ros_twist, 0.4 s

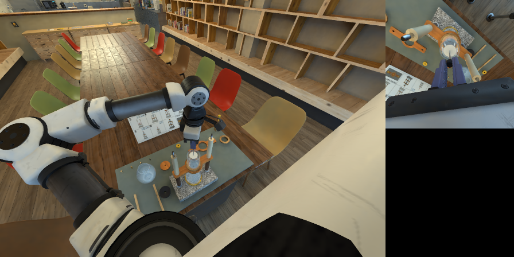R 501 -211 1055, 0 0 -100, -74 67 0, 12. Base. Head -32 46. Camera 238 -42 1465, 59 -37 -72, -53 -85 0

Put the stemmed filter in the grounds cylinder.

twist: {linear: {x: 0.000, y: 0.000, z: -0.101}, angular: {x: 0.00, y: 0.00, z: 0.00}}
gripper: {position: 0.000}
cmd_vel: {linear: {x: 0.000, y: 0.000}, angular: {z: 0.000}}
head: {pan: 0.00, tilt: 0.00}
